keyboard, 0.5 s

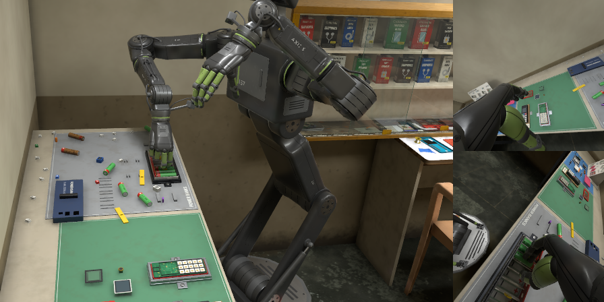R -149 794 1581, -8 95 29, 23 30 -93, 21, tips 15 28 125, 24 64 125, 6 64 124, -10 39 64, -22 39 59. L 7 429 1214, 0 100 0, 83 0 56, 96, tips 15 12 123, 21 -106 124, 4 -106 125, -13 -107 122, -28 -104 102. Base. Camera 840, 3 43 90, 100 -7 0

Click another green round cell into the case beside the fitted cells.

R> f7 w1 z3 index 0 3 1 middle 1 2 1 ring 0 1 2
